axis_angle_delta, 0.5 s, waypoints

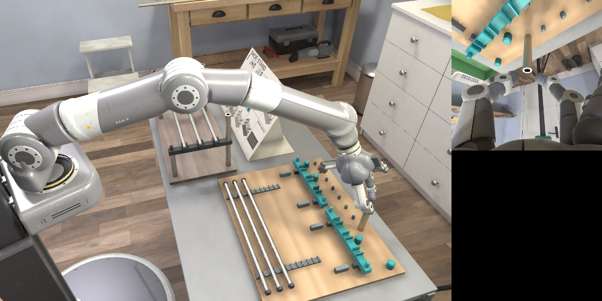R 769 -496 142, 24 -44 -87, 88 48 0, 28, tips 0 -27 176, 30 124 157, 0 25 178, -30 124 157. Base. Camera 49 -799 900, 45 62 -64, 81 -59 -1

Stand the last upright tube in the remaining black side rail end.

position: 0.0 0.3 -1.7; rotation: 0.29 -0.93 0.22 1.6; gripper: 2.9; thumb: 0.0 0.0 0.0; index: 0.0 0.0 0.0; middle: 0.0 0.0 0.0; ring: 0.0 0.0 0.0
base: 0.0 0.0 0.0
